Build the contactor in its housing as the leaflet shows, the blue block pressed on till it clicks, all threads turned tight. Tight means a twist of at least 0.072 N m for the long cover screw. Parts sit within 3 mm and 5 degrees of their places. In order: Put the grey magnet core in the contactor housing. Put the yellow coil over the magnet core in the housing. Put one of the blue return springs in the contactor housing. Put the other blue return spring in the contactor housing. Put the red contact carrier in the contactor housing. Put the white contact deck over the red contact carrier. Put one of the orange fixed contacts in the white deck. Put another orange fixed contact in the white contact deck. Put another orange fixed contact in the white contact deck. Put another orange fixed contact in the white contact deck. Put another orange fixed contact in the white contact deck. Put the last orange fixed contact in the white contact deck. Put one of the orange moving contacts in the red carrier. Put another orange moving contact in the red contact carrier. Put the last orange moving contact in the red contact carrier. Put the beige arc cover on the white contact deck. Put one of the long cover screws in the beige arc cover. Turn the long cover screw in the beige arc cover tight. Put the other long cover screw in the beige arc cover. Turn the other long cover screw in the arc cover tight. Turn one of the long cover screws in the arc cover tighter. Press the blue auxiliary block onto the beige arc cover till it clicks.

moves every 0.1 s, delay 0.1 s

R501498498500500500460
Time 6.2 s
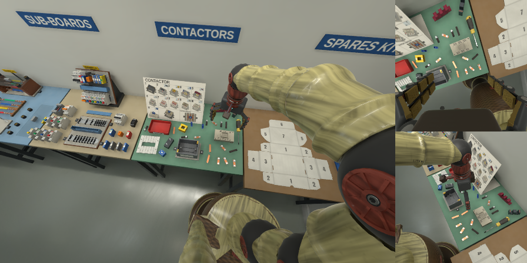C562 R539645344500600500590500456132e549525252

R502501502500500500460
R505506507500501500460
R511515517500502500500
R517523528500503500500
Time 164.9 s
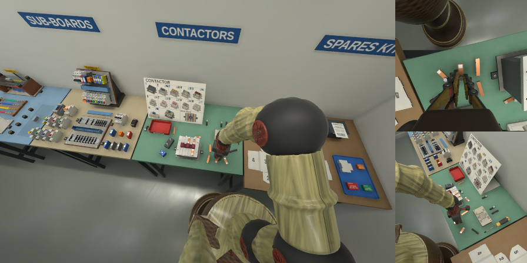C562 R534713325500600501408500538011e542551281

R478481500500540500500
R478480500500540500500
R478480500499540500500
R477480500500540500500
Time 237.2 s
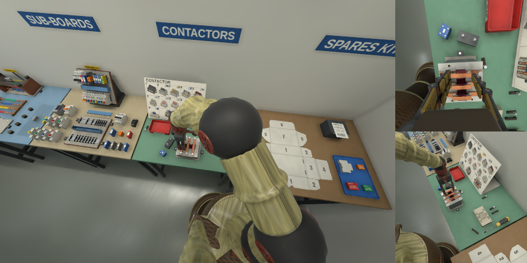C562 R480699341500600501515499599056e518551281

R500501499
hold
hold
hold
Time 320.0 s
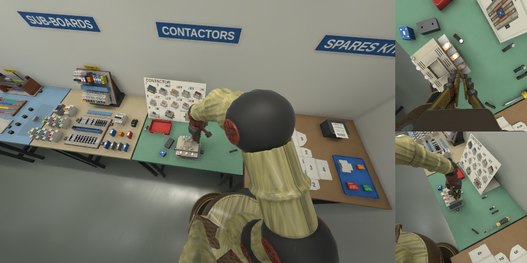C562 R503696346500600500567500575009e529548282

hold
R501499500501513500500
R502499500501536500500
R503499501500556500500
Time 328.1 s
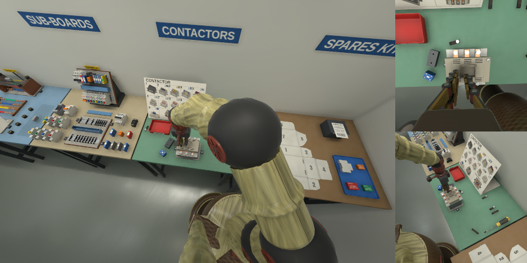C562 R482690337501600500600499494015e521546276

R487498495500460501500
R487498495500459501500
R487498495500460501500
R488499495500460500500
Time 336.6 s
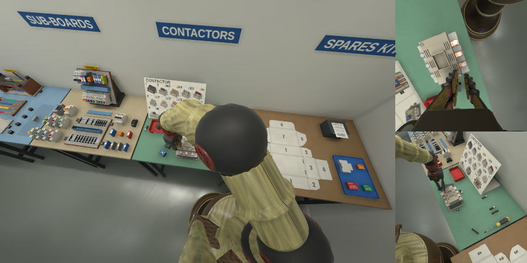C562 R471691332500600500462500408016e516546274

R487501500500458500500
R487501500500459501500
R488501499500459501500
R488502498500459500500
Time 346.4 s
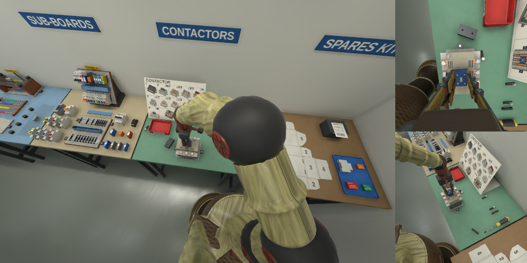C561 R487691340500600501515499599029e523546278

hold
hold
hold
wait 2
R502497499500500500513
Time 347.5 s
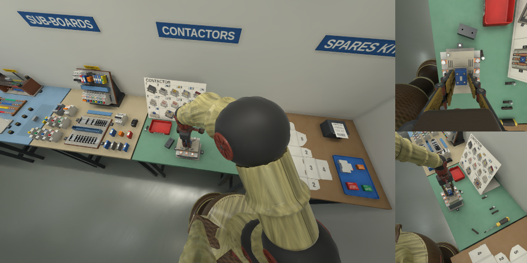C562 R488691339500600501515499599036e524545276

hold
hold
R500498498
hold
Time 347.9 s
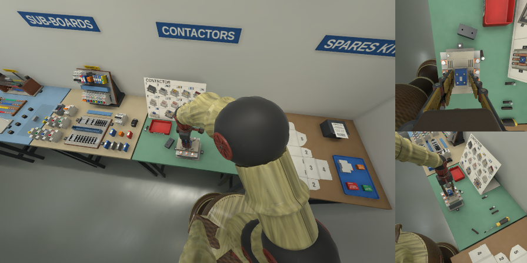C562 R488691339500600501515499599042e524545276

hold
hold
R500490499
R500481499
R500469499
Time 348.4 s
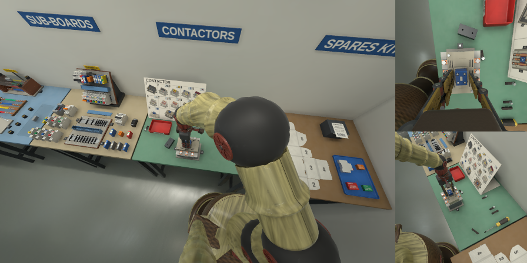C562 R488690339500600500515500599042e524545276

R501463498
R501459499
R501462499
R500470499
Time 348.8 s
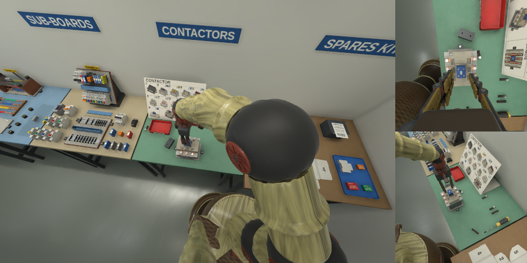C562 R488677339500600501515499599042e528539269

R500481499
R500490499
hold
hold
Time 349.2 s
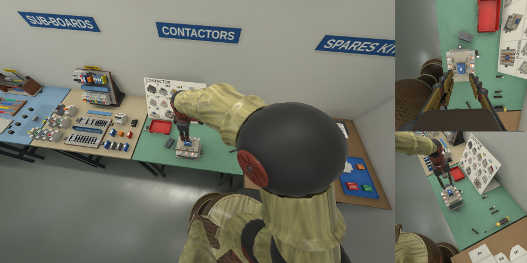C562 R488668340500600501515499599042e530536266

hold
hold
hold
hold
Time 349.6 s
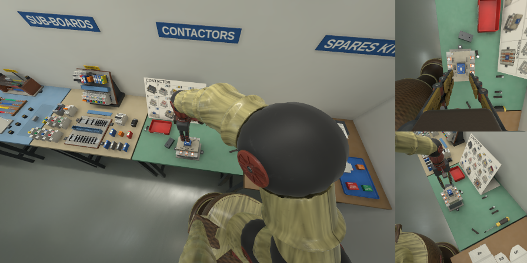C562 R488668339500600501515499599042e530536266

hold
hold
hold
hold
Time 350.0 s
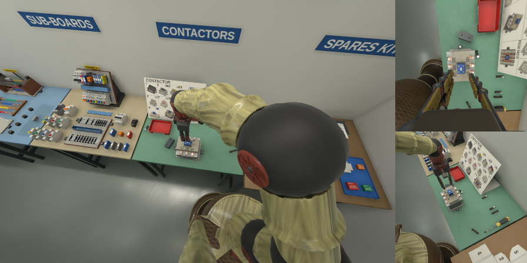C562 R488668339500600501515499599042e530536266

done
